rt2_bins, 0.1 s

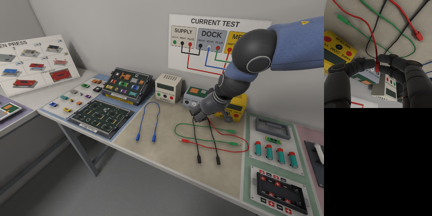R 626 91 90, 38 24 -89, -73 67 -13, 5, tips 0 -17 159, 15 8 160, -15 13 160. Camera 130 37 529, 67 36 -65, 47 -88 0

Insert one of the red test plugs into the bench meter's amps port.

0 133 122 127 136 141 107 255 128 128 128 128 128 128 128 128 128
